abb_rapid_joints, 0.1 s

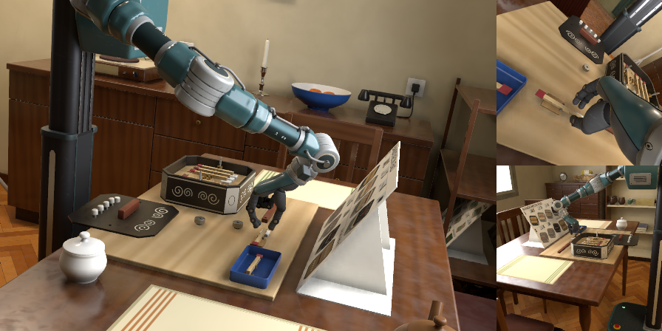R joints 63 15 -92 50 97 -97 -145, 500 -90 810, 0 0 -100, -100 0 0, 20, tips 15 30 125, 24 64 125, 7 64 126, -10 41 66, -21 39 59. Torso joints 787. Base. Camera 747 -1340 1321, -23 93 -28, 95 27 13
MoveAbsJ [63.4,15.3,-91.9,49.6,96.7,-97.1,-145.4], vmax, fine, tool0;
g_MoveTo 19.5;
Set_thumb [14.8,29.5,124.5];
Set_index [23.8,64.4,125.4];
Set_middle [6.8,63.7,125.8];
Set_ring [-9.7,40.6,65.7];
Set_little [-21.1,39.3,59.3];
Set_torso [786.9];
Set_base [0.0,0.0,0.0];

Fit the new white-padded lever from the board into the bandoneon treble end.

MoveAbsJ [62.5,14.2,-92.0,47.5,96.1,-96.4,-146.4], vmax, fine, tool0;
g_MoveTo 15.8;
Set_thumb [14.8,32.5,124.5];
Set_index [23.8,61.4,125.5];
Set_middle [6.8,59.7,125.8];
Set_ring [-9.7,40.7,65.8];
Set_little [-21.4,39.2,59.7];
Set_base [-0.1,0.2,0.0];
